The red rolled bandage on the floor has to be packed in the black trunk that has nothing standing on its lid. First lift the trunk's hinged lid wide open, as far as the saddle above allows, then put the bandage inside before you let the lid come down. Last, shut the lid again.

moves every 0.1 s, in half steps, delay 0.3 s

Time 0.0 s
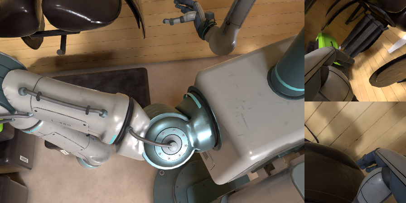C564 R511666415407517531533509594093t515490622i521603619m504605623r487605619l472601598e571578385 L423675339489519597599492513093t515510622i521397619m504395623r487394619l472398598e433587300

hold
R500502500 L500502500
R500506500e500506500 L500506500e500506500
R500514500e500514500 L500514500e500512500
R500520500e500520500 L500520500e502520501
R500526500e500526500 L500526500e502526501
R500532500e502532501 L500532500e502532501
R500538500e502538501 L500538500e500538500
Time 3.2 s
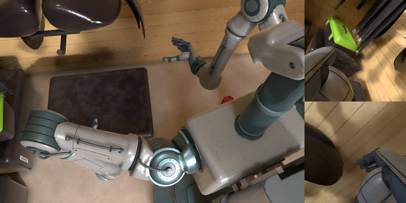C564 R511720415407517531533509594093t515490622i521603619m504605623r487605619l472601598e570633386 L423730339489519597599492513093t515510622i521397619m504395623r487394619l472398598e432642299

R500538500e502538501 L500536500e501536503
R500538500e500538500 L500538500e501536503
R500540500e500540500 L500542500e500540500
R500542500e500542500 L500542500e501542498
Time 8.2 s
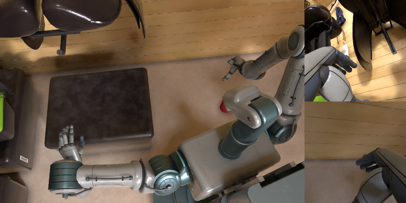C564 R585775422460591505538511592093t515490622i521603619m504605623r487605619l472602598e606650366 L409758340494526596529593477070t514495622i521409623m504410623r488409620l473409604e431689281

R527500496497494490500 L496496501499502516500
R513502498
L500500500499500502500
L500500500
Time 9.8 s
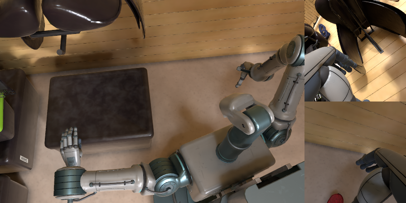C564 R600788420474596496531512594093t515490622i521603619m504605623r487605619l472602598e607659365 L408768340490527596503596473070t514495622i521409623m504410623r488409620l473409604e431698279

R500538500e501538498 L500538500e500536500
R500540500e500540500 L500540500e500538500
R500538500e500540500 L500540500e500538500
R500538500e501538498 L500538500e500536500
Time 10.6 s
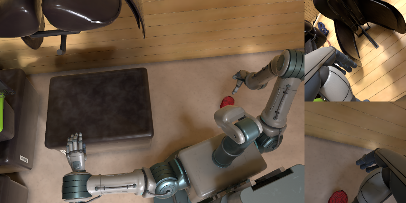C564 R600805420474596496531512594093t515490622i521603619m504605623r487605619l472602598e607677365 L408785340490527596503596473070t514495622i521409623m504410623r488409620l473409604e431717279

R500542500e500542500 L500542500e500540500
R500540500e501540498 L500540500e500540500
R500542500e500542500 L500542500e500540500
R500542500e500542500 L500542500e500540500
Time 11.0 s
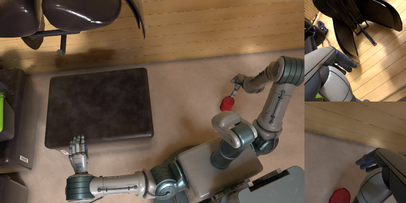C564 R600814420474596496531512594093t515490622i521603619m504605623r487605619l472602598e607687365 L408795340490527596503596473070t514495622i521409623m504410623r488409620l473409604e431726279

R500540500e501542498 L500540500e500540500
R500540500e500540500 L500540500e500540500
R500542500e500540500 L500542500e499540502
R500536500e499538496 L500538500e501536503
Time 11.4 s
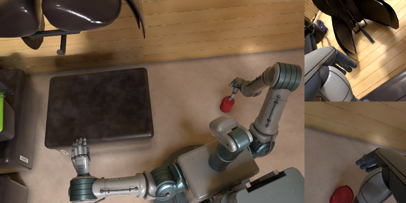C564 R600823420474596496531512594093t515490622i521603619m504605623r487605619l472602598e607696365 L408804340490527596503596473070t514495622i521409623m504410623r488409620l473409604e431735279

R500528500e500534487 L500528500e503528505
R500520500e501524490 L500518500e503518503
R500510500e501512496 L500510500
Re499502502
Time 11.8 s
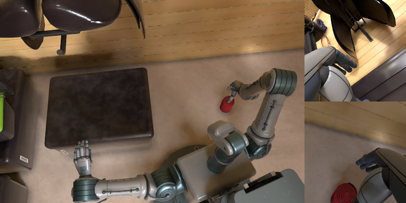C564 R600833420474596496531512594093t515490622i521603619m504605623r487605619l472602598e607705365 L408813340490527596503596473070t514495622i521409623m504410623r488409620l473409604e431744279

L500502500
hold
hold
hold
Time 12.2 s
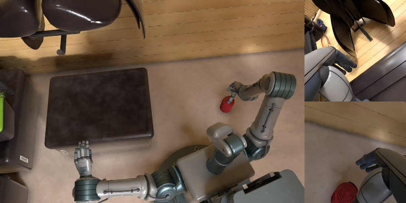C564 R600834420474596496531512594093t515490622i521603619m504605623r487605619l472602598e607708363 L408815340490527596503596473070t514495622i521409623m504410623r488409620l473409604e432746279

L501500504
L499498508
L499496510
L499496510
L499498510
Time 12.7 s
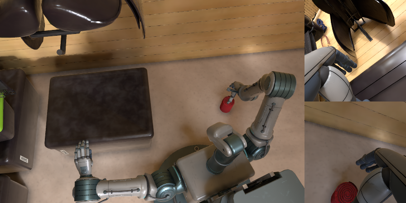C564 R600834420474596496531512594093t515490622i521603619m504605623r487605619l472602598e607708364 L408815341490527596503596473070t514495622i521409623m504410623r488409620l473409604e432746279

L499498510
L499498508
L499500508
L499500510
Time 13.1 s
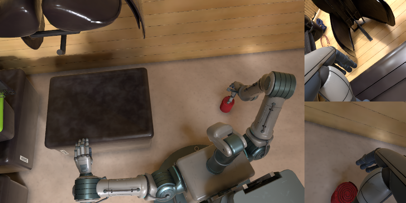C564 R600834420474596496531512594093t515490622i521603619m504605623r487605619l472602598e607708364 L407814343490527596503596473070t514495622i521409623m504410623r488409620l473409604e432746280

L499500510
L499500508
L499502508
L499502508
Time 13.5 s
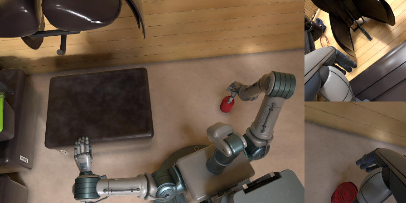C564 R600834420474596496531512594093t515490622i521603619m504605623r487605619l472602598e607708364 L407814345490527596503596473070t514495622i521409623m504410623r488409620l473409604e432746281

L499500510
L499500510
L500500500
hold
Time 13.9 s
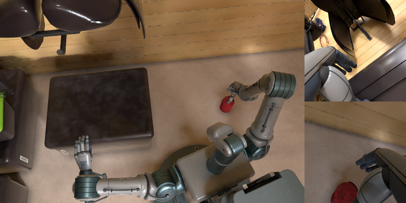C564 R600834420474596496531512594093t515490622i521603619m504605623r487605619l472602598e607708364 L407814347490527596503596473070t514495622i521409623m504410623r488409620l473409604e431746282

R500500500 Lt501500500
hold
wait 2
R500504500 L500498500
R505518497 L499486502t500500499
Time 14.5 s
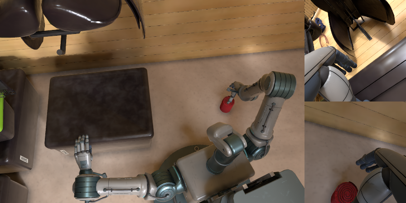C564 R600834420474596496531512594093t515490622i521603619m504605623r487605619l472602598e607708364 L407814347490527596503596473071t515496622i521409623m504410623r488409620l473409604e431746282

R510536495 L500472506
R511552493 L499464508t500499500
R511558493 L499464508
R506556496 L499464510t500496500
R503550497501500498500 L499462510t500492500
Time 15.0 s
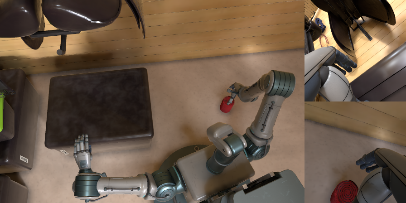C564 R601838420474596496531512594093t515490622i521603619m504605623r487605619l472602598e608710367 L407811347490528596503596473073t515498622i521409623m504410623r488409620l473409604e432743283

R502546501 L499462508t500488499
R500546500 L500466506t500486499
R500542500 L500478506
R500534500 L499484504
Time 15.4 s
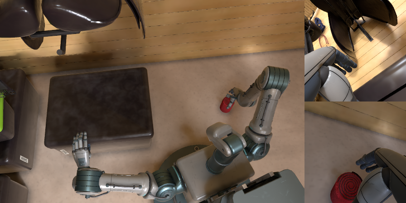C564 R602850419475597496531512594093t515490622i521603619m504605623r487605619l472602598e609719377 L407805348490528595503596472079t515504622i521409623m504410623r488409620l473409604e435737286

R502520501 L499490502
hold
hold
Lt500497500
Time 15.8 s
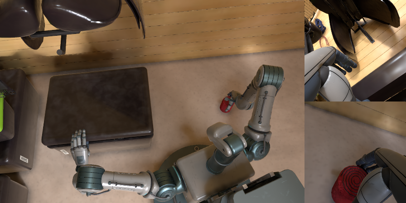C564 R603859419475597496531512594093t515490622i521603619m504605623r487605619l472602598e609727383 L407800349490528596503596472070t515494622i521409623m504410623r488409620l473409604e437733288

Rt500505500i500496501m500495500r500495500l500497502 L501496503
L501476504504500501500t500498500
Rm500495500l500497502 L499450510510500501500
Rt500504500m500495500r500496500l500497502 L498424518518502502500
Rt500505500m500495500r500495500l500496502 L498406525522502503500t500498500
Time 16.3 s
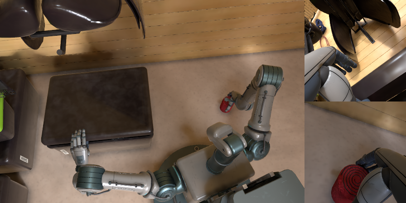C564 R603860419475597496531512594093t515491622i521603619m504604623r487604620l472601599e609727384 L407799349490527596503596473069t515494622i521409623m504410623r488409620l473409604e437733288

Ri500497501m500495500 L498398531522500503500
Rt500505500i500485503m500495500r500496500l500496502 L498396537522500503500
Rt500504500i500481503m500495500r500496500l501496502 L496398543518500502500t500499500e536460525
Rt500504500i500486502m500495500r500496500l501496502 L495400551516500501500e542458539
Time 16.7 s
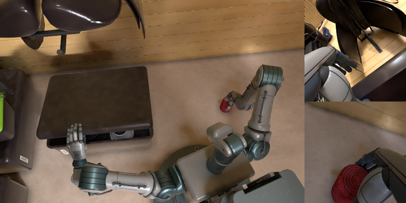C564 R603860419475597496531512594084t515498622i521599620m504596623r488597620l472596602e609727384 L406781353490515598501599485070t515494622i521409623m504410623r488409620l473409604e441726287

Rt500504500i500498500m500495500r500496500l500496502 L495404559513500500500
Rt500499500m500495500r500496500l500496501 L493410565
Rm500495500r500496500l500496501 L493412571504500501500
Rm500495500r500496500l500497501 L493416576504500501500
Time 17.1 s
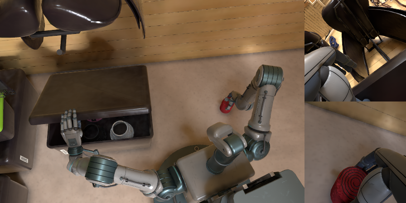C564 R603860419475597496531512594069t515502622i521583623m504590623r488592620l472591604e609727384 L406760362490503599500600497070t515494622i521409623m504410623r488409620l473409604e449717292

Rm500495500r500496500l500501500 L493422582506498500500t500500501
Rm500495500r500496500l500501500 L491428588
Rt500502500i500497500m500499500r500493500l500495501 L491436590504498499500
Rt500507500i500495500r500493500l500492502 L492438592
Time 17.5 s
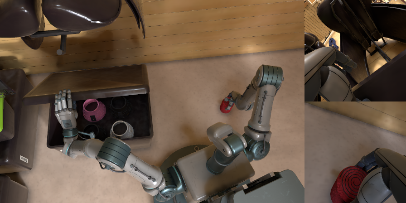C564 R603860419475597496531512594068t515502622i521585623m504585623r488587620l472586605e609727384 L404741377491500600500600500070t515494622i521409623m504410623r488409620l473409604e460711304

Rt500512500i500493500m500498499 L492446592504498501500t499500500
Rt500512500i500493500m500496499 L491452588504498501500
Rt500509500i499492500m500494499 L493466571504498499500
Rt500512499i499487500m500490499r500496500l500496501 L494478549
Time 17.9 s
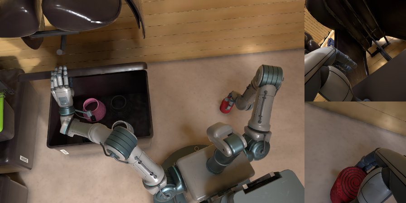C564 R603860419475597496531512594065t515504622i521583623m504584623r488580620l472581606e609727384 L402727396490498600500600502070t515495623i521409623m504410623r488409620l473409604e465711313

L496490524
hold
Lt500500499
hold
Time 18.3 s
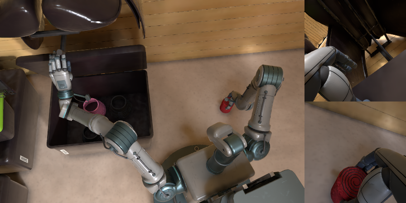C564 R603860419475597496531512594060t516507623i521582623m504582623r488577620l472578607e609727384 L401720409490495599499600505071t515495622i521409623m504410623r488409620l473409604e465714319

L499500502
L500498506
L499496508
Rt498509498i500492499m500495499 L499496510
L499496510
L499494510
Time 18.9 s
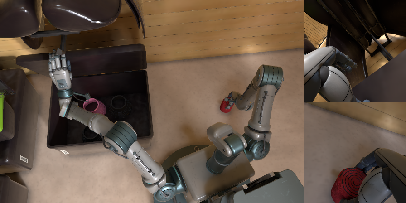C564 R603860419475597496531512594055t516509623i521579623m504580623r488575620l472576608e609727384 L401720410490495599499600505071t515496621i521409623m504410623r488409620l473409604e465714319

L499494510t499499501
L498496512
L498496512502500501500
L499496510
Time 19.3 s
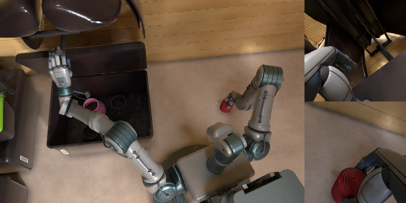C564 R603860419475597496531512594052t515512622i521579623m504580623r488575620l472576608e609727384 L401719412490495599499600504071t515496621i521409623m504410623r488409620l473409604e464715320

L499498510
L500500500
Lt499497500
hold
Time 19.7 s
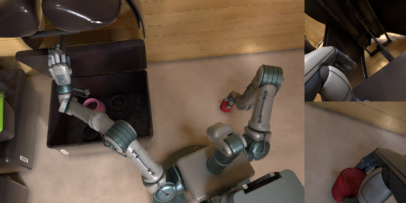C564 R603860419475597496531512594051t515513622i520579623m504579623r488575620l472576608e609727384 L400718414490495599499600505072t515496622i521409623m504410623r488409620l473409604e464716321

hold
hold
L502500501
R500498500502500501500
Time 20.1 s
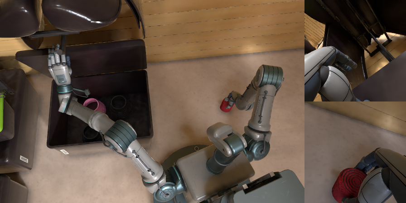C564 R603860419475597496531512594051t515513622i520578623m504579623r488575620l472576608e609727384 L400718414490495599499600505071t515496622i521409623m504410623r488409620l473409604e464716321

R499490497509500503500 Lt500498500
R499482497519498506500
R498474499527498509500
R494468498532498513500
R489464501533498513500
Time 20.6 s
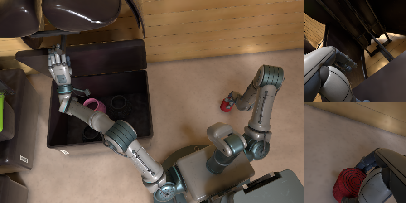C564 R602859419474596499530509595050t514513622i520578623m504579623r488575620l472576608e610727384 L401718414490495599499600505071t514496622i521409623m504410623r488409620l473409604e464716321

R485464501536496512500
R478464503536496512500 Lt501498500
R473464506536498512500
R465460509536498512500
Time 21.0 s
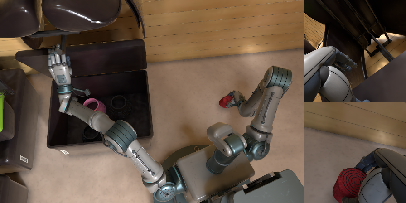C564 R601852419466592519529491595050t514513622i520578623m504579623r488575620l472576608e618727382 L401718414490495599499600505071t514496622i521409623m504410623r488409620l473409604e464716321

R455458508536496512500t501504499i501493500
R444454510537496510500
R435452512537498510500
R425450510535498510500
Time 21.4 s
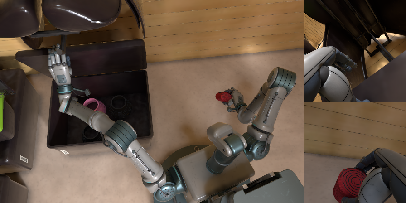C564 R595843421458580542528468590050t514513622i520578623m504579623r488575620l472576608e623731382 L401718414490495599499600505071t515495622i521409623m504410623r488409620l473409604e464716321

R415448509531498508500
R407448506527498507500 Lt501499500
R404448503523498506500
R404450501518498504500
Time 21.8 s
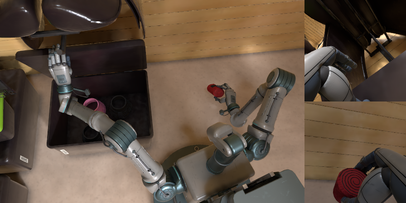C564 R580832424452564560529447580050t515513622i521578623m504579623r488575620l472576608e624738385 L401718414490495599499600505071t515495622i521409623m504410623r488409620l473409604e464716321

R403452499515498501500e454504516
R405454495511498499500
R403456493508498501500
R402456490504498499500
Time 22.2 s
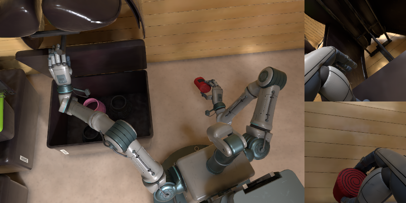C564 R560820425449551569531435570051t515513622i521578623m504579623r488575620l472576608e617741390 L401718414490495599499600505071t515495622i521409623m504410623r488409620l473409604e464716321

R401458487501498496500 Lt502499500
R400456485499498496500e449490500
R403458482497500495500e453498501
R403458480494500494500 Lt501500500
